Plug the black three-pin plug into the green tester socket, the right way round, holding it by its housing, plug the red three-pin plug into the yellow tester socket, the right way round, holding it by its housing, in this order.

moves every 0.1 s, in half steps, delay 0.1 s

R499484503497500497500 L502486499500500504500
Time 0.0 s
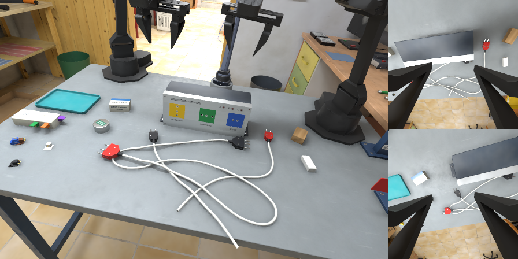C539 R478550404499600501594501465066 L537550398502600500593498464066

L504494494497502499500
L508508483494506492500
L514526466489514479500
L518544445486522467500
L520558429489532459500
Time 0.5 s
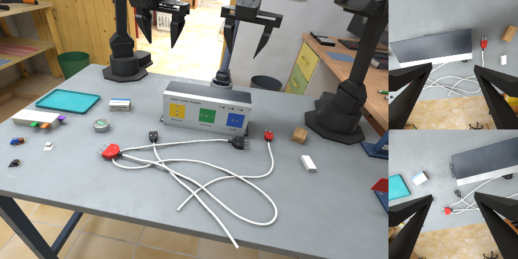C539 R478550404499600501594501465066 L537552396506600498592493461066

L519566418497538453500
L516574419511544454500
L514582425527546456500
L509590435543544462500
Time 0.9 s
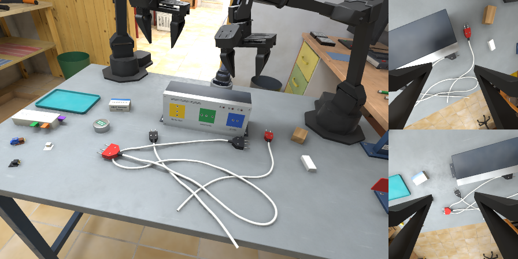C539 R479550404499600501594501465066 L540564385531595492576470442066

L509598444554538468500
L511602454560528477500
L517604464561516480500
L520594476554504484500
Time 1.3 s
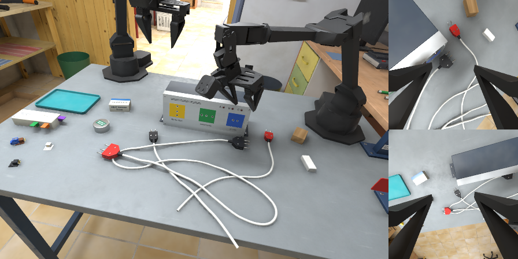C539 R479550404499600501594501465066 L542581376551586507552476418066

L520580491542496486500
L515556500527494491500
L507532506
L502516506506500499500
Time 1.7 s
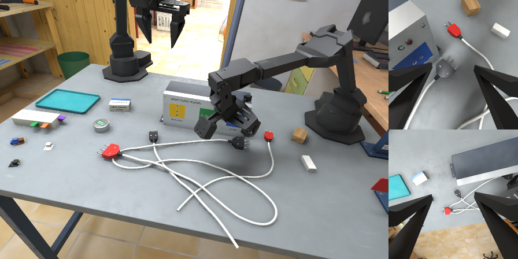C539 R478550404499600501594501465066 L546596373558576528550494414066

hold
L498498501
R498484501
hold
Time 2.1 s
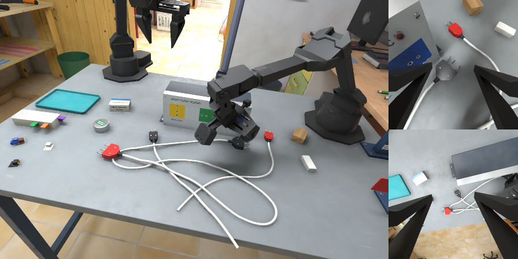C539 R478550404499600501594501465066 L546599373559575530550495414066

hold
L497500503501500502500
L494510507
L492526512503500501500
L493540518503500503500
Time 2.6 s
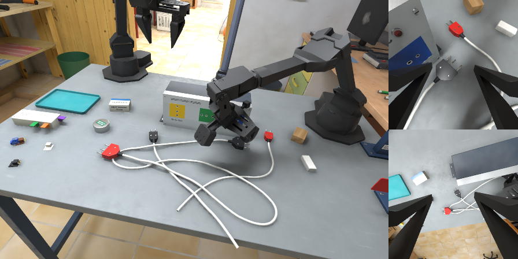C539 R478550404499600501594501465066 L546600373559575531550496414066

L493546518505500502500
L496546515
L497540508
L499532503499502503500
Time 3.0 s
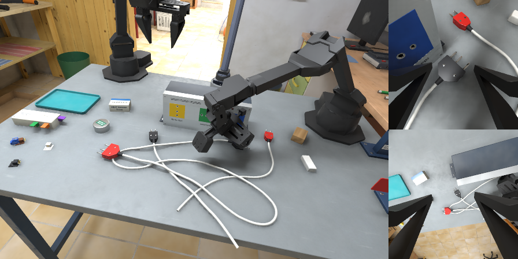C539 R478550404499600501594501465066 L546608376559574533550498414066

L495520493498508505500
L491508484497520508500
L491494473496534510500
L489476463493546518500
